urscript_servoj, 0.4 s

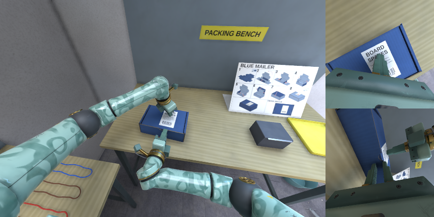R joints 45 -1 -91 86 -2 -116 44, 477 59 924, 98 -10 -18, 18 -3 98, 18. L joints 69 15 -63 74 86 -96 33, 590 48 949, 24 -22 -94, -72 -70 -2, 0. Torso joints 364. Base. Head 9 43. Camera 138 13 1406, 72 12 -68, 16 -99 0
servoj([0.7773, -0.0233, -1.5947, 1.4931, -0.0340, -2.0230, 0.7602]) # right
rq_move(213) # right
servoj([1.1985, 0.2658, -1.1076, 1.2922, 1.4993, -1.6756, 0.5793]) # left
rq_move(255) # left
set_torso([0.364])
set_base([0.000, 0.000, 0.0000])
set_head([0.1637, 0.7477])

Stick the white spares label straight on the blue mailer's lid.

servoj([0.7831, -0.0224, -1.5934, 1.4895, -0.0302, -2.0160, 0.7575]) # right
servoj([1.1547, 0.3458, -1.1307, 1.4834, 1.5209, -1.7196, 0.7061]) # left
set_base([0.000, 0.000, 0.0002])
